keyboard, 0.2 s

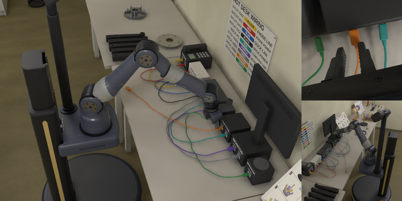R 342 1225 1266, 26 96 10, 34 0 -94, 24. Base. Camera 1280, 1 65 76, 100 -2 0

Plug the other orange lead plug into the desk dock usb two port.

> a37 r11 w23 q9
